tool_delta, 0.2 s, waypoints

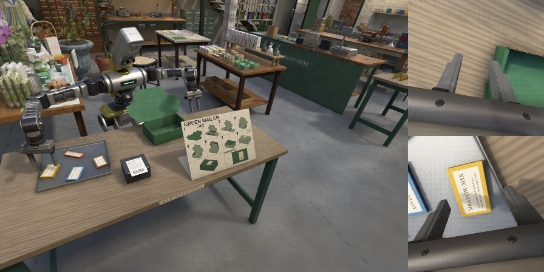R -716 744 776, 2 100 -9, -99 0 -16, 80. L -13 645 1252, 19 95 -25, -81 0 -59, 40. Base. Camera 806, 4 56 83, 100 -7 0

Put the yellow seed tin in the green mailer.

R498492536500500499500 L500501500 B500500500
